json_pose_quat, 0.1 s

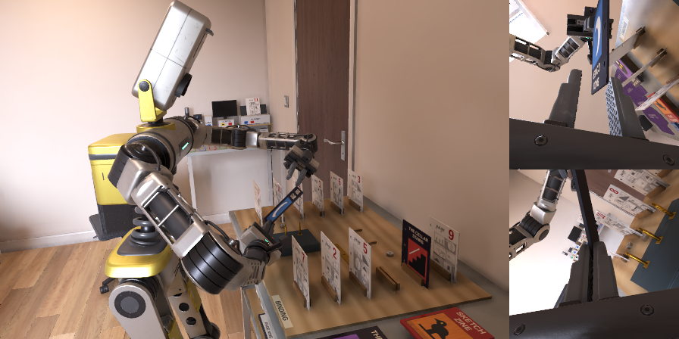R 334 17 144, 24 96 12, 66 -7 -74, 2. L 421 177 232, -34 -86 -37, 77 -3 -63, 26. Base. Camera 343 -993 604, -4 96 -27, 100 3 -5
{"right": {"position": [0.334, 0.017, 0.144], "rotation": [0.664, -0.643, -0.158, -0.347], "gripper": 0.002}, "left": {"position": [0.421, 0.177, 0.232], "rotation": [0.122, 0.468, 0.684, -0.546], "gripper": 0.026}, "base": [0.000, 0.000, 0.000]}

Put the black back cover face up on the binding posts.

{"right": {"position": [0.337, 0.024, 0.138], "rotation": [0.669, -0.672, -0.115, -0.295], "gripper": 0.000}, "left": {"position": [0.411, 0.177, 0.223], "rotation": [0.103, 0.517, 0.697, -0.487]}}
